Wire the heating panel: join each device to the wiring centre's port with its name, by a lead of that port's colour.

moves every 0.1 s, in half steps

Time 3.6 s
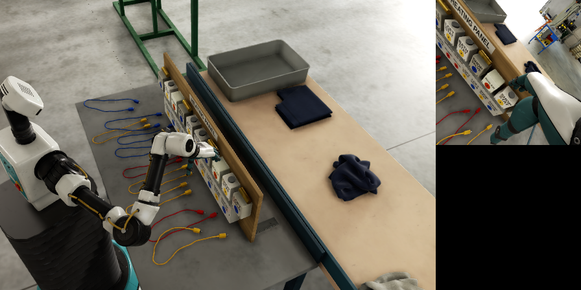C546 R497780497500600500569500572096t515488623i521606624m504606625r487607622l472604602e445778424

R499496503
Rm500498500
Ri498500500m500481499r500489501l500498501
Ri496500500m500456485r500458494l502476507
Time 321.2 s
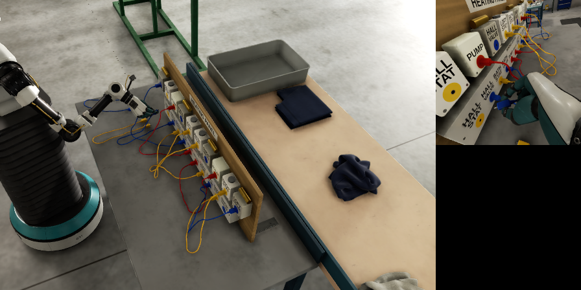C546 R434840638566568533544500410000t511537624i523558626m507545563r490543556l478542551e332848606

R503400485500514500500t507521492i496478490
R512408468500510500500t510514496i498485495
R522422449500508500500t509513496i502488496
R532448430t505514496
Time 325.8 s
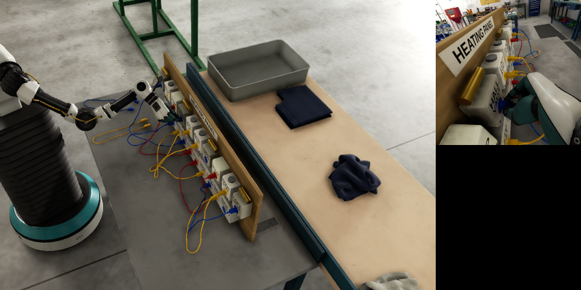C546 R467826609570570516523499403001t510537624i515561626m507545563r490543556l478542551e358826604

R501498497502496499500t500498500i500502500
R500498496t501496500i500504500
R499498494500492500500t503489500i500508499m500500502r500499502l500499501
R493494492500490500500t504489500m500501504r500496504l501497503
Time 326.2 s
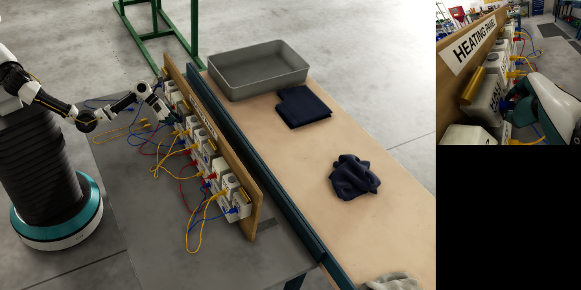C546 R468826609569570519527500404012t511530624i515568626m507545564r490542557l478542551e358826600

R487492489500488500500t504492500i500503499m500499504r500499505l500498504
R480490488500488500500t503498500m499500506r500499503l501499506
R472486486499488503500i500498500m499500505r499501505l501499505
R462480485497490506500
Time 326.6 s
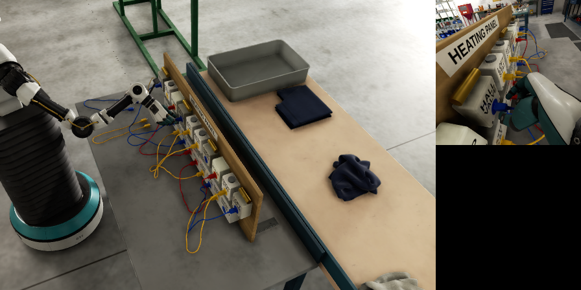C546 R464825606567571524534500406017t515525624i515569626m506545570r490541563l479539558e356827592

R444476485496490509500m500500502l500500502
R426474495497488511500m500500502r500500502
R421478530498490505500l500500501
R423484568500494500500m500500501
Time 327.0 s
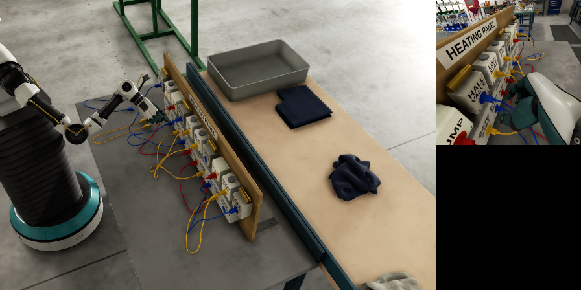C546 R450821608562574527540500408016t515525624i515568626m506545572r490541565l478539559e353826579

R434494596503498494500m500499501r500499501
R443500607505498493500
R449514606504498491500m500499501
R451530598504498491500
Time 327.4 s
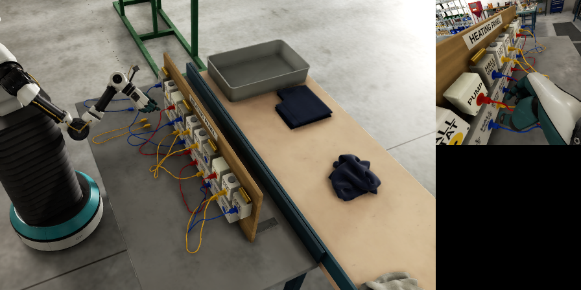C546 R439823628565570529541500409015t515525624i515568626m506544574r490540566l478539560e347838598

R461560574m500500501
R473586551503498496500
R482604533502496499500
R486608528502494499500
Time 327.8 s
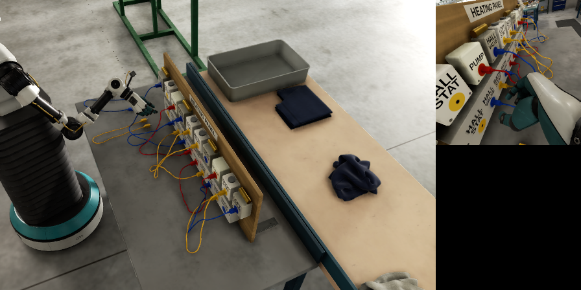C546 R434840638566568531543500410015t515525624i515568626m506544574r490540566l478539560e334847608

R485608531500494500500
R477604538500492500500
R457588533500490500500
R438570520498490501500
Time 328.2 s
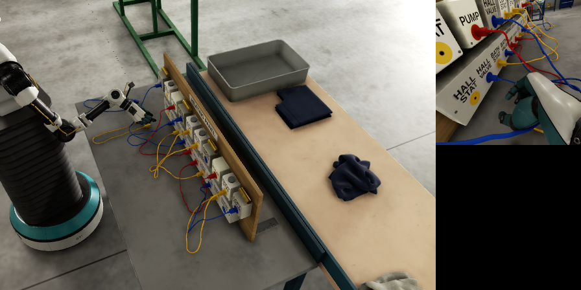C546 R428860645564569535548500412015t515525624i515568626m506544574r490540566l478539560e323852609

R431540499495492507500
R437516485492492514500
R453502480493494516500
R466500484493496513500
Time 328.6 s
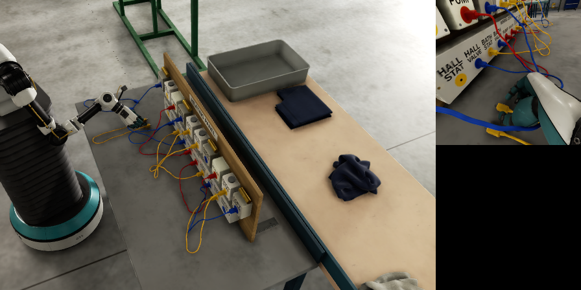C546 R417865642556575534552500414015t515525624i515568626m506544574r490540566l478539560e314855606

R483498494
hold
R496498500t500501501
hold
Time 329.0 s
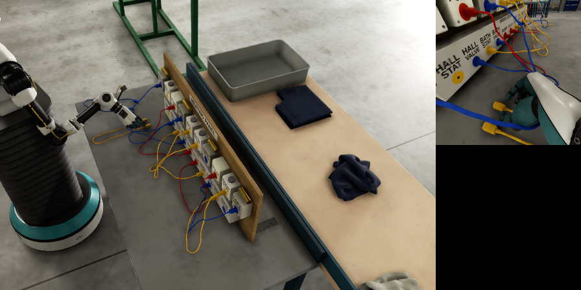C546 R416865641555577533552500415015t515526625i515568626m506544574r490540566l479539560e313855605

hold
R503502501500506500500
R511510503499510498500l501500500
R517522506501512497500
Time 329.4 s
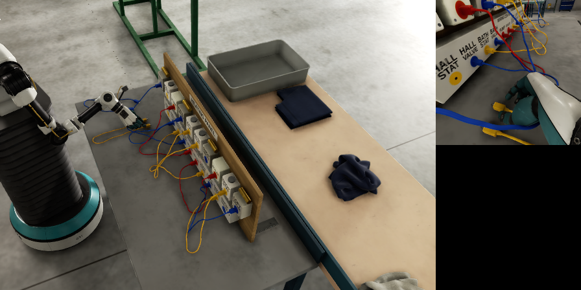C546 R417866641556577531548500412014t515526625i515568626m506544574r490540566l479539560e314855607

R520530507501510497500
R514528504500508500500
R506516503t500499499
R501504502
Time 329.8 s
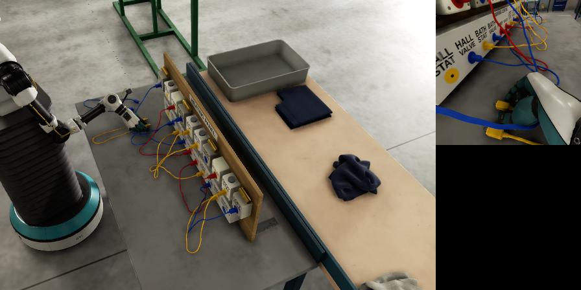C546 R420872642557577528544500410015t515526625i515568626m506544574r490540566l479539560e315855610

hold
hold
Rt499504500i500494500
Rt500504500
Ri500494500
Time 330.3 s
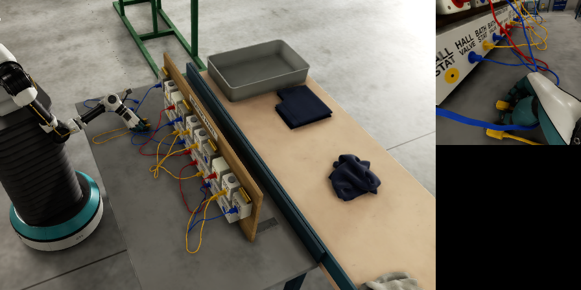C546 R420872642557577528544500410010t515528624i515564626m506544574r490540566l479539560e316855610

Rt500504500i501494500
Ri501494500
Rt500503501i501494500
Rt500503499i500495498
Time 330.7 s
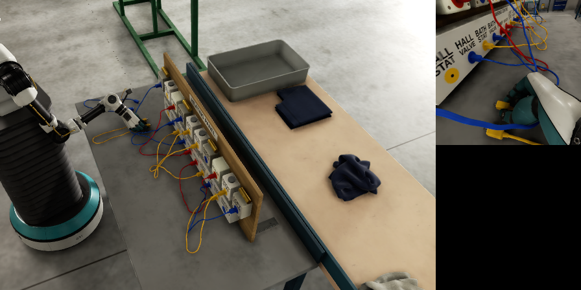C546 R420872642558577528544500410005t515531625i516559626m506544574r490540566l479539560e316855610

Rt501513496i502485495m500500498r500500498l500500498
Rt502522492i504477490m500500497r500500497l500500497
Rt502525491i504475489m500500497
Rm500500497r500500497l501501497
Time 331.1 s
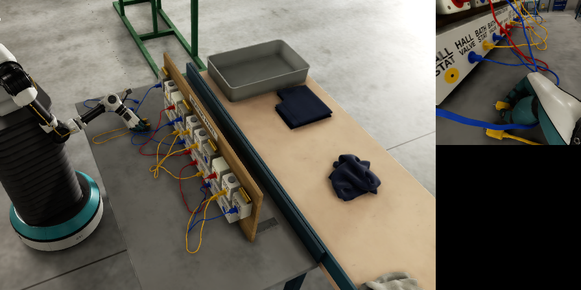C546 R420872642558577528544500410003t515532624i517556626m506544572r490540563l479539557e316855610

Rm500500497r500500497
Ri502476489m500500497l501501498
Rm500500497r500500497l500500498
hold
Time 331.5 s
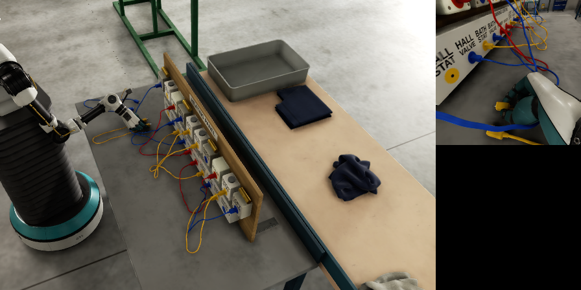C546 R420872642558577528544500410003t514532624i518556626m506544568r490540560l479540554e316855610

Rm500500497r500501497l500500498
R498490501
R501476502m500500497r500501498l500501498
R512458505502502499500
